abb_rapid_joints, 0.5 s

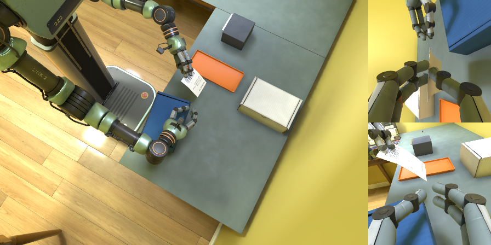R joints 27 1 54 68 -85 -1, 559 -30 132, 4 92 -39, 99 -9 -11, 8, tips 0 -13 146, 12 12 147, -12 12 147. L joints -20 -6 117 43 -50 -41, 479 89 174, 73 -54 -43, -48 4 -87, 0, tips 0 6 145, 12 -8 146, -12 -6 147. Torso joints 827. Base. Camera 723 -344 1198, -14 24 -96, 87 50 -1
T_ROB_R: MoveAbsJ [26.9,0.8,53.9,68.4,-84.7,-1.1], vmax, fine, tool0;
T_ROB_R: g_MoveTo 7.7;
T_ROB_R: Set_thumb [0.0,-12.9,145.7];
T_ROB_R: Set_index [11.5,12.0,146.6];
T_ROB_R: Set_middle [-11.5,11.9,146.8];
T_ROB_L: MoveAbsJ [-19.7,-6.3,116.7,42.7,-50.0,-40.7], vmax, fine, tool0;
T_ROB_L: g_MoveTo 0.0;
T_ROB_L: Set_thumb [0.0,6.3,145.0];
T_ROB_L: Set_index [11.5,-8.1,146.4];
T_ROB_L: Set_middle [-11.5,-5.9,146.5];
Set_torso [827.1];
Set_base [0.0,0.0,0.0];

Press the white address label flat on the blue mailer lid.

T_ROB_R: MoveAbsJ [26.9,0.8,53.9,68.4,-84.7,-1.2], vmax, fine, tool0;
T_ROB_R: g_MoveTo 8.0;
T_ROB_R: Set_thumb [0.0,-12.8,145.8];
T_ROB_R: Set_index [11.5,11.5,146.3];
T_ROB_R: Set_middle [-11.5,12.8,146.5];
T_ROB_L: MoveAbsJ [-18.4,-8.5,116.4,44.9,-53.3,-44.1], vmax, fine, tool0;
T_ROB_L: Set_thumb [0.0,-1.4,141.2];
T_ROB_L: Set_index [11.5,-2.8,144.0];
T_ROB_L: Set_middle [-11.5,0.6,143.5];
Set_base [0.0,-0.2,0.0];
